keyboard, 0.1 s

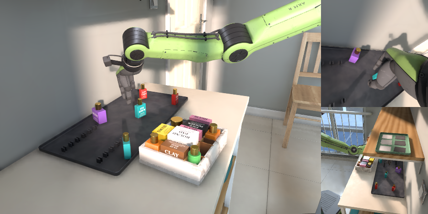R -119 298 734, 2 100 3, -39 -2 92, 21, tips 15 22 124, 15 72 126, 6 43 74, -10 40 66. Base. Camera 1189, -1 41 91, 100 1 0

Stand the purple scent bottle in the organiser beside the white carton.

B 30 0 -1.9
